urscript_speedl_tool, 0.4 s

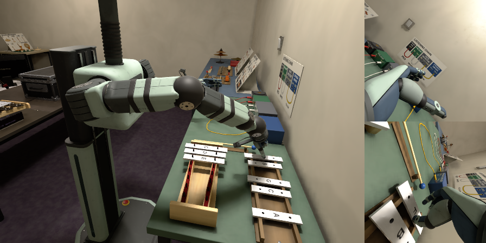R 340 480 739, 44 89 -6, 18 -2 98, 20, tips 13 16 105, 13 62 105, 5 37 62, -9 34 55. L 159 280 1061, 52 -15 -84, -84 4 -54, 81, tips 13 10 103, 18 -89 104, 3 -89 105, -11 -90 102. Base. Camera 528, 1 43 91, 100 -2 0

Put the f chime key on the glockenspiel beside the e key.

speedl(in_tool([0.011, -0.006, 0.039, 0.00, 0.00, 0.00]), a=5) # right
rq_move(191) # right
set_thumb([0.000, 0.000, 0.000]) # right
set_index([0.000, 0.000, 0.000]) # right
set_middle([0.000, 0.000, 0.000]) # right
set_ring([0.000, 0.000, 0.000]) # right
speedl(in_tool([0.000, -0.001, 0.001, 0.00, 0.00, 0.00]), a=5) # left
rq_move(0) # left
set_thumb([0.000, 0.000, 0.000]) # left
set_index([0.000, 0.000, 0.000]) # left
set_middle([0.000, 0.000, 0.000]) # left
set_ring([0.000, 0.000, 0.000]) # left
set_base([0.000, 0.000, 0.000])
